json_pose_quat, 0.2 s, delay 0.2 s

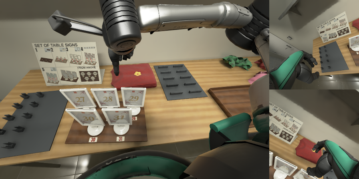R 397 -51 346, 19 8 -98, 95 -26 16, 60, tips 15 9 124, 24 84 125, 6 84 125, -10 40 66, -21 39 59. L 243 472 452, -2 0 -100, -98 -21 2, 22, tips 15 -28 124, 24 -65 125, 6 -65 125, -10 -40 66, -21 -39 60. Base. Head -17 48. Camera 88 -22 561, 62 -19 -76, -29 -96 1
{"right": {"position": [0.397, -0.051, 0.346], "rotation": [0.026, 0.789, 0.606, 0.099], "gripper": 0.060, "thumb": [0.015, 0.009, 0.124], "index": [0.024, 0.084, 0.125], "middle": [0.006, 0.084, 0.125], "ring": [-0.010, 0.040, 0.066], "little": [-0.021, 0.039, 0.059]}, "left": {"position": [0.243, 0.472, 0.452], "rotation": [0.006, 0.777, -0.630, -0.007], "gripper": 0.022, "thumb": [0.015, -0.028, 0.124], "index": [0.024, -0.065, 0.125], "middle": [0.006, -0.065, 0.125], "ring": [-0.010, -0.040, 0.066], "little": [-0.021, -0.039, 0.060]}, "base": [0.000, 0.000, 0.000], "head": [-0.292, 0.838]}

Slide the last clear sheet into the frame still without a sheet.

{"done": true}
